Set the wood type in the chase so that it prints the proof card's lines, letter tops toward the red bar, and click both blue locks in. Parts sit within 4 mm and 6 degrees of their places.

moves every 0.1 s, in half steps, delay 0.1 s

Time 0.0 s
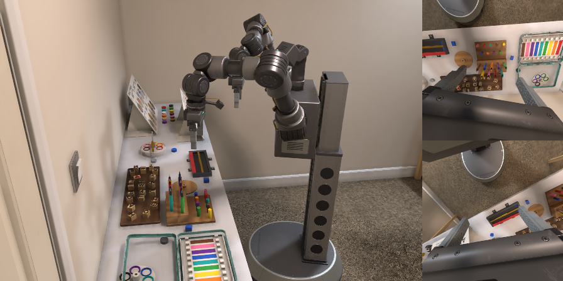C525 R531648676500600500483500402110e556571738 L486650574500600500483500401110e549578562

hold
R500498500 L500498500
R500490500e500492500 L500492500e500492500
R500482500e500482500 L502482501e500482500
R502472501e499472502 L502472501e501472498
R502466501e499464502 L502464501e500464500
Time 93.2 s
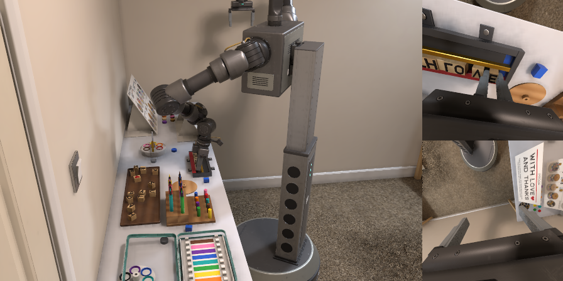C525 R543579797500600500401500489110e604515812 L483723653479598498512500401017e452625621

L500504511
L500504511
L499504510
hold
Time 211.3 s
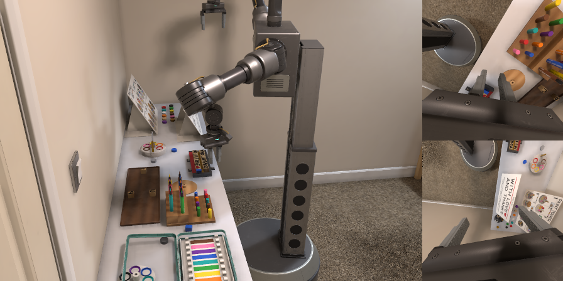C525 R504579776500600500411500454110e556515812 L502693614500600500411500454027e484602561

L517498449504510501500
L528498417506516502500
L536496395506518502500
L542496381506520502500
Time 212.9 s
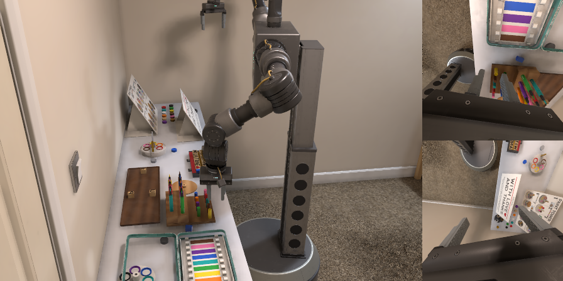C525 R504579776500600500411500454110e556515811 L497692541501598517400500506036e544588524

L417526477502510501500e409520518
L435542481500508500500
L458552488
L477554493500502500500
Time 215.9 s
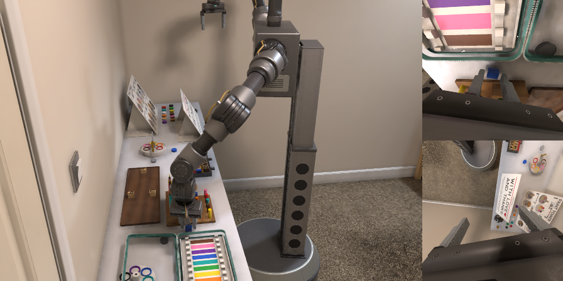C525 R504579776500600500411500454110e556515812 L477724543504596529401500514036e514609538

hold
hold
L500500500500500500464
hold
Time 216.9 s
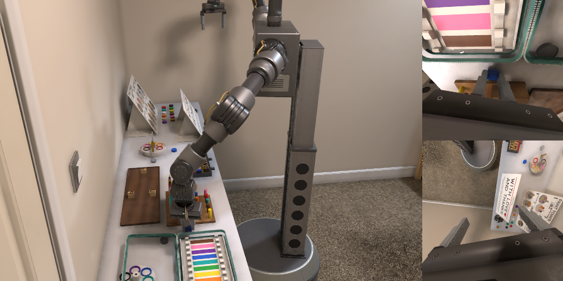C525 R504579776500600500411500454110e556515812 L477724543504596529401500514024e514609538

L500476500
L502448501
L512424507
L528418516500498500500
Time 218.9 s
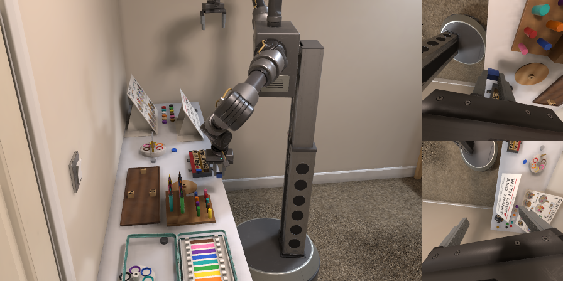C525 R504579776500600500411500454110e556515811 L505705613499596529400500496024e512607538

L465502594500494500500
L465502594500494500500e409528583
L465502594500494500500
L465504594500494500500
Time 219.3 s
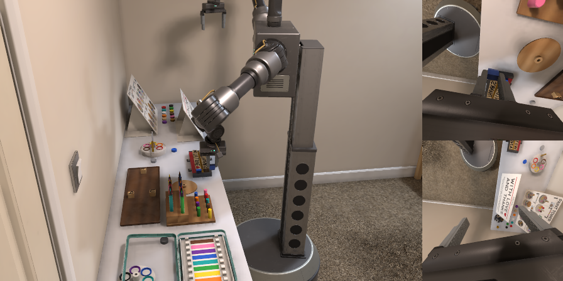C525 R504579776500600500411500454110e556515812 L498705633498596529400500491024e494614555

L470514585
L475524573500496500500
L485536542
L494540516
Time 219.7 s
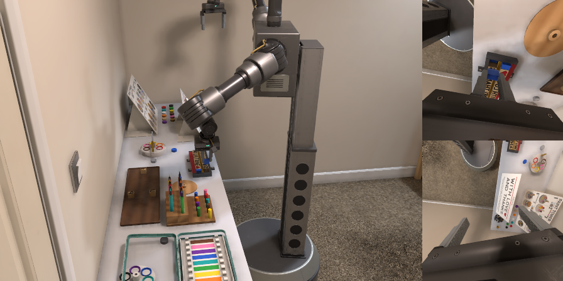C525 R504579777500600500411500454110e556515812 L493710648497596529401501489024e485620570

L500528503
L501510498
hold
hold
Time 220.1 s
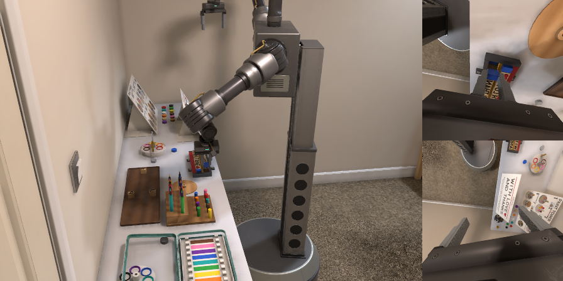C525 R504579776500600500411500454110e556515812 L493714648497596529401500489024e486622570

hold
hold
hold
L501502498
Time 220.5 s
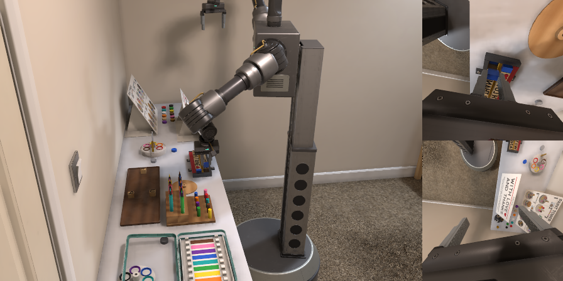C525 R504579777500600500411500454110e556515812 L493714648497596529401500489024e486622570

L501506498
L501510498
L500510500500498500500
L500510500
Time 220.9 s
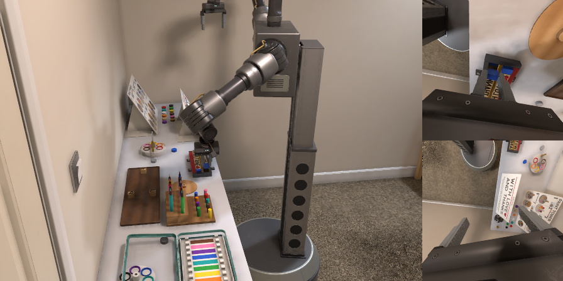C525 R504579777500600500411500454110e556515812 L493716648497596529401500488024e486624570

L500512500e499502504
L500512500
L500512500
L500512500
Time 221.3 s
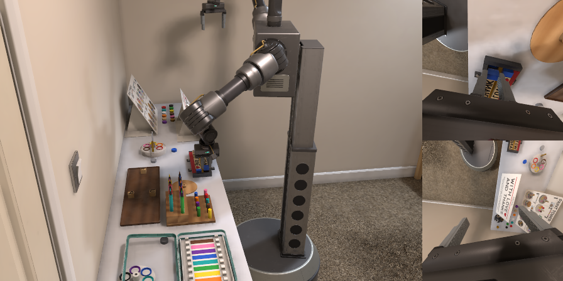C525 R504579777500600500411500454110e556515812 L493718648497596529401500488024e487624571

L500510500
L501510498
L501512498
L500512500
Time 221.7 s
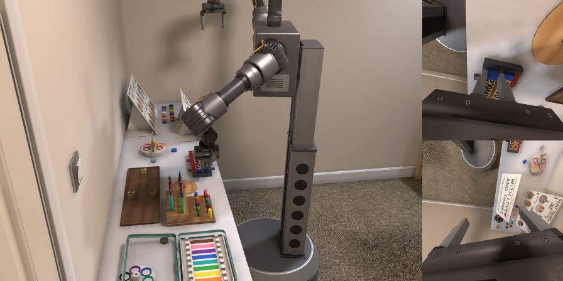C525 R504579777500600500411500454110e556515812 L493721648497596529401500488024e487626571

L500512503
L500512500
L500510500
L500514500
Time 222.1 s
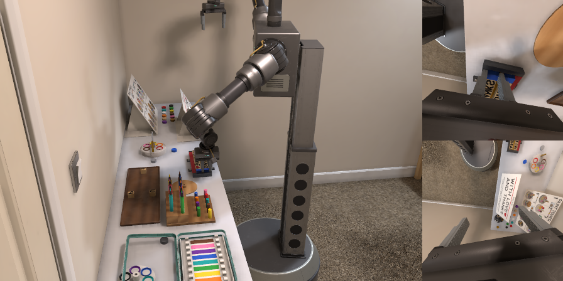C525 R504579777500600500411500454110e556515812 L493722648497595529401500488024e488627571

hold
L499500502500500500500
L500500500
hold
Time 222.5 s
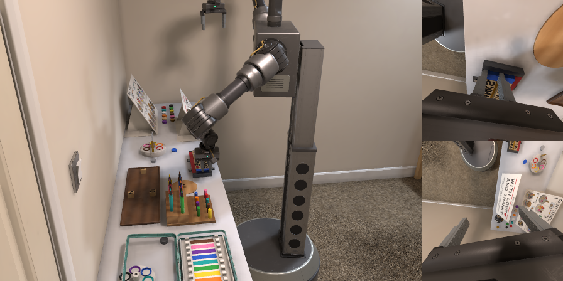C525 R504579777500600500411500454110e556515812 L493722648497596529401500488024e488627571

hold
hold
hold
L500498500
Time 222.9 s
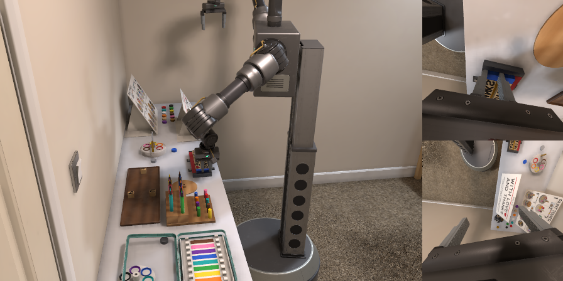C525 R504579777500600500411500454110e556515812 L493722648496596529401500488024e488627571

L500496500
hold
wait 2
L500498500
L500500500500500500510
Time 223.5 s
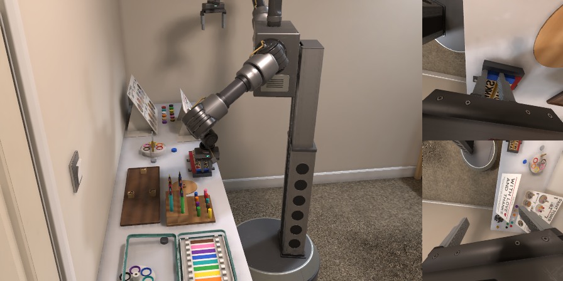C525 R504579776500600500411500454110e556515812 L493722648496596529401500488024e488627571

L500500500500500500503
L500498500
L497494500
L501490498
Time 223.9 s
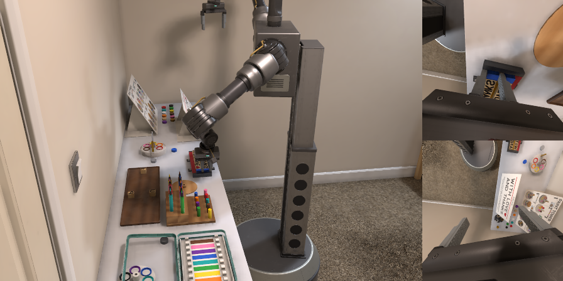C525 R504579777500600500411500454110e556515812 L493722648497596529401500488027e488627571

L501484498
L500482500
L497488500496500499500
L496498499490500499500
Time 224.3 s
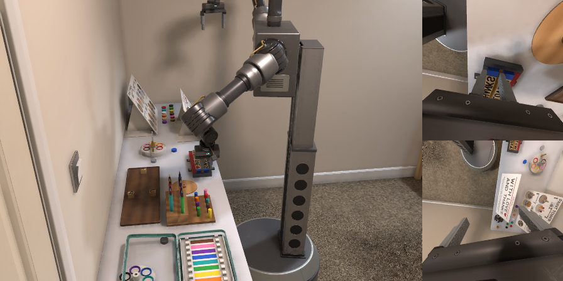C525 R504579776500600500411500454110e556515812 L493719648497596528401500488027e487625571

L493502499484500497500
L490504499481500497500
L488502498479500498500
L491502498479500498500
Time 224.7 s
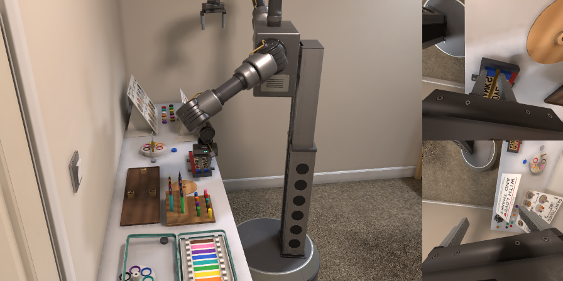C525 R504579777500600500411500454110e556515812 L491719647498599516401500488027e481624580

L488502498479500498500
L491502498481500497500
L491502498483500499500
L493502499488500498500
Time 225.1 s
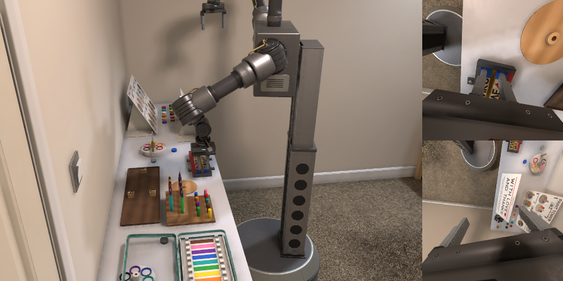C525 R504579777500600500411500454110e556515812 L489720647500600503401500488027e476623591

L497506500493500499500
L500512500
L501516498
L500516500
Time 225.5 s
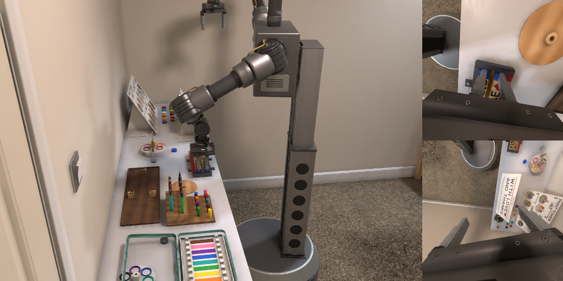C525 R504579777500600500411500454110e556515812 L489721647500600500401500488027e476624594

hold
hold
hold
hold
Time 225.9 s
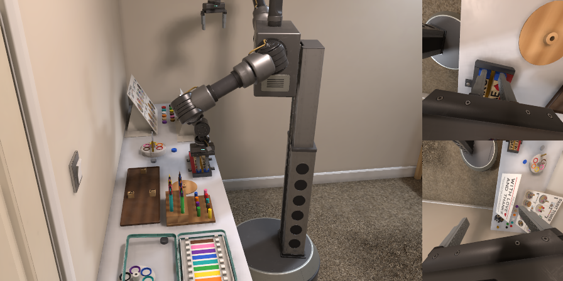C525 R504579777500600500411500454110e556515812 L489721647500600500401500488027e476624594

hold
L500506500
L500494500e494490500
L500474500
L503452500
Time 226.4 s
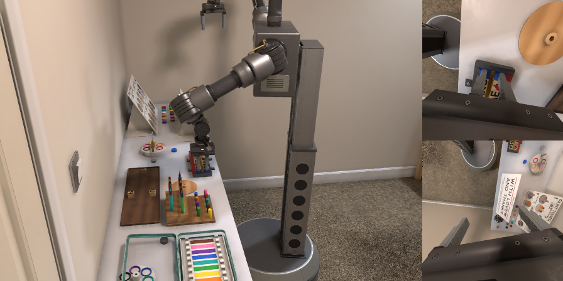C525 R504579776500600500411500454110e556515812 L488719647500600500401500488027e474622594

L515436504
L525426511500502500540e475450518
L532420514500502500540e465428538
L534422513500500500540e464420548
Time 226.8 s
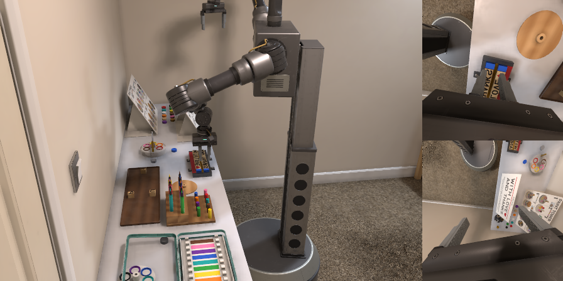C525 R504579776500600500411500454110e556514812 L493704649499600500401499488040e469611598

L531436510498500499531e474436546
L525450508e482450537
L516472503e489468522
hold
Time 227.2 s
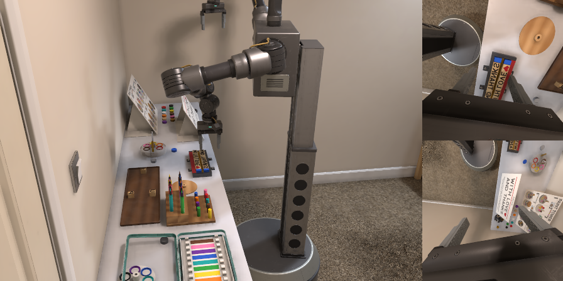C525 R504579777500600500411500454110e556514812 L498693650500600500401500488071e465600606

hold
hold
hold
hold
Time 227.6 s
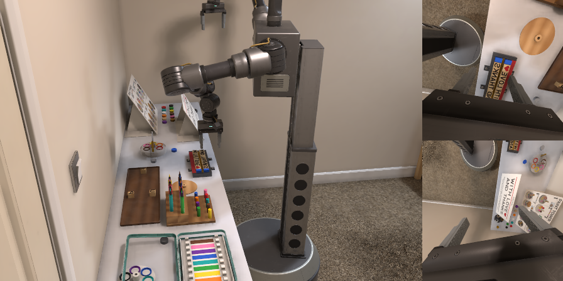C525 R504579777500600500411500454110e556514812 L498693650500600500401500488071e465600606

hold
hold
L500500500
hold
hold
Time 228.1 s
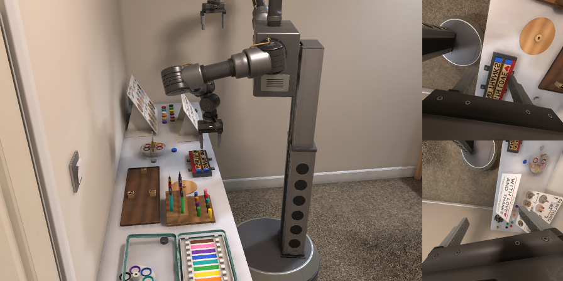C525 R504579776500600500411500454110e556514812 L498693650500600500401500488071e465600606

hold
hold
hold
hold
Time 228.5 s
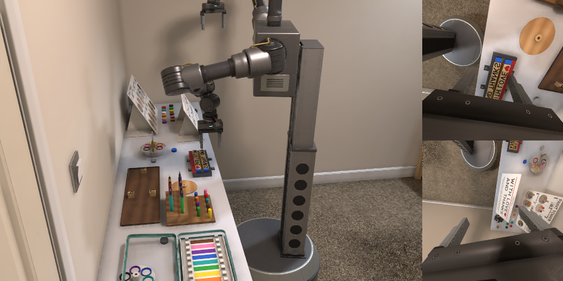C525 R504579777500600500411500454110e556514812 L498693651500600500401500488071e465600606

hold
hold
hold
hold
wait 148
done
